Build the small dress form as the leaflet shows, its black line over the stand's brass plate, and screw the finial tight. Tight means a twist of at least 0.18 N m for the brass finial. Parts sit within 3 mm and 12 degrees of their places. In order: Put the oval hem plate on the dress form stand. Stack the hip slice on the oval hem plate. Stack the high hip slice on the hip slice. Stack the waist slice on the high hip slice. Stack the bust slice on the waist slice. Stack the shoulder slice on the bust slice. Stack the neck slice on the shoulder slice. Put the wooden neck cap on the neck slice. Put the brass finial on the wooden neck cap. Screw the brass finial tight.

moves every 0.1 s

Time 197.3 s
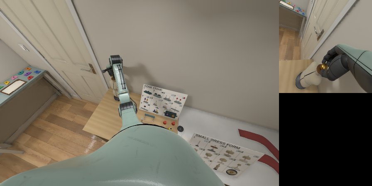C553 R439653417499600499445500584021t518536648i531577650m508576650r487549573e482632319 E512554

R499500500500539499500t503510497r500501497
R499500500500539499500
R499500501501539499500r500501497
R498500501501538499500
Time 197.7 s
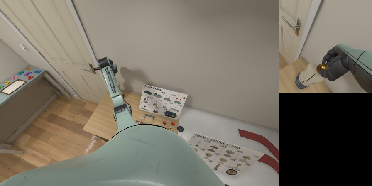C553 R439653417499600499501501600021t519536648i531577650m508575650r487550569e474632316 E512554

R498500501500538499500
R499500501499539499500r500501499
R499500501500538499500
R499500501500536499500
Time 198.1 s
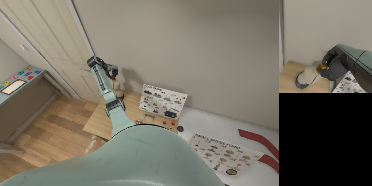C553 R439653417499600500561501579021t519536648i530577650m508575649r487551567e465623320 E512554

R499499501500531499500t502508498i500497499m500498499
R499499501500518499500t501502500i500499500m500499500
R500499501499503499500t500499500i500501500m500501500
R500499501499486500500
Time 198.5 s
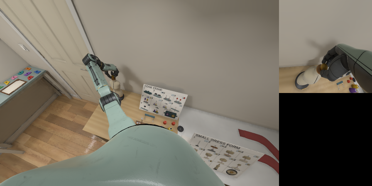C553 R439653417500600500581500559023t518535649i531577650m508576650r487551567e460615324 E512554

R500500501500473500500t501499500i500501500m500501500
R501500500500467500500i500502500m500501500
R501500499500464500500t500498500m500502500
R501501500500462500500i500501500
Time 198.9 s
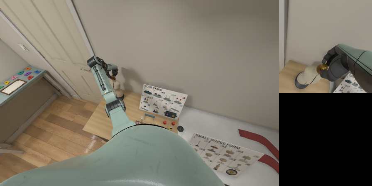C553 R439653417500600500545500589026t519533649i531579650m508578650r487551567e467627318 E512554

R501501500500462501500t500499500
R500500500500462501500m500502500r500498505
R501500500500462501500i500501500r500499506
R501500500500462501500r500499506
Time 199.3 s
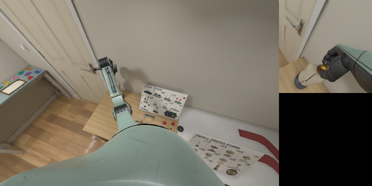C553 R439653417501600500495500600028t519532649i531579650m508580650r487550570e477633316 E512554

R501500500500462501500r500499507
R501500500499461501500t500499500r500499506
R501500501499461501500r500499505
R501500501499462501500
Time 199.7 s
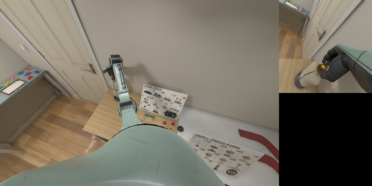C553 R439653417501600500435501576029t519532648i531580650m508581650r487549579e484630322 E512554

R501500501499462501500t501500500m500499500
R500499500499463502500t501504500i500497500m500496500
R500499500499466501500t500505500i500496500m500495500
R501499500499473501500m500495500
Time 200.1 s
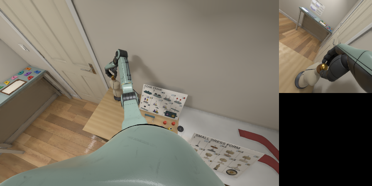C553 R439653417501600500407500536026t520533649i531579650m508578650r487549579e487618332 E512554

R500499500499486501500t499500500i500501500m500499500
R500500499499503500500t500504499i500498500m500499499r500500499
R500500499500519500500t501509498i499496499m500497498r500500496
R500500499500529500500t501511497i499495499m500496498
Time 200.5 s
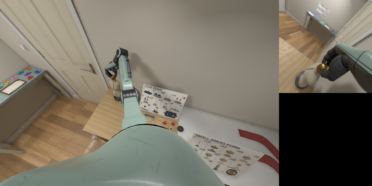C553 R439653417500600500405500531022t519535648i531578650m508576650r487549578e487618332 E512554

R500500499500534500500r500500496
R499500499500537500500t503510497i499494498m500494498r500500497
R499500499500539500500t503510498r500500497
R499500499500539500500r500501497
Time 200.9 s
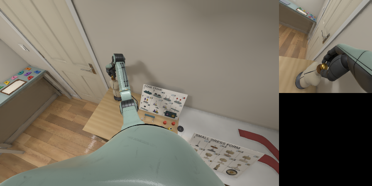C553 R439653417499600499435500576021t519536648i530577650m508575649r487549573e484630322 E512554

R499499499500538499500m500495499r500501497
R498500500500538499500
R498500500500539499500r500501497
R499500500500538499500
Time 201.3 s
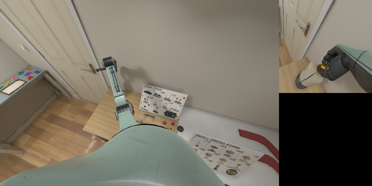C553 R439653417499600499488501599021t519536648i530577649m508575650r487550570e477633316 E512554

R498500500500538499500
R498500500500539499500r500501498
R498500501500539499500
R498500501500538498500
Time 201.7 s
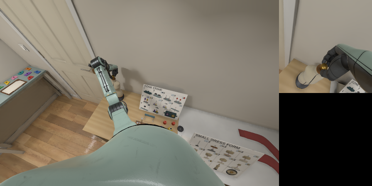C553 R439653417498600500545501589021t519536649i530577649m508575650r487551568e468627318 E512554

R498500501500536498500
R499500501500534499500t503510497i500496499m500496498
R499500501500524499500t501505499i500498500m500498499
R499499501500510499500t501500500i500501500m500500501
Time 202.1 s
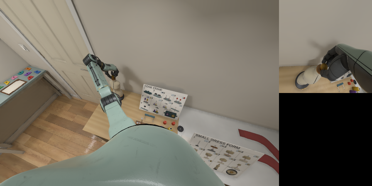C553 R439653417500600500580500559021t518536648i531577649m508575650r487551567e460615324 E512554

R500499501t500499500m500501500
Rt501499500i500501500
Rt501499500i500501500m500501499
Rt501499500i500502500m500502500
Rt501498500m500503500
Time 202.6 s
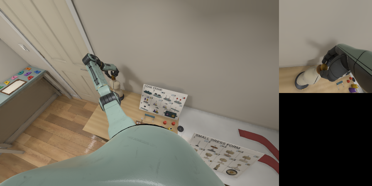C553 R439653417500600500581500558026t518533649i531579650m508577650r487551567e460614324 E512554

R500500500500491500500
R500500500500477500500i500499500r500499501
R501501499500469500500i500500501m500501500r500498506
R502500499500465501500i500501500m500501500r500498509
